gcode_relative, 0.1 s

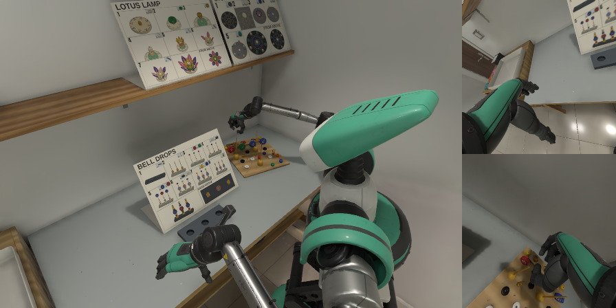R 544 -533 176, 7 -4 -100, 86 -50 8, 9, tips 17 30 106, 18 65 108, 6 43 74, -10 40 67, -21 39 60. L 415 299 232, -1 0 -100, -100 0 1, 96, tips 15 12 123, 21 -106 124, 4 -106 125, -13 -107 122, -28 -104 102. Base. Camera 180 654 883, 26 -78 -56, -95 -31 0

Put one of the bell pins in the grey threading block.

T1 G91 G1 X-0.9 Y0.4 Z-6.0 A0.0 B0.0 C0.0 S9.6
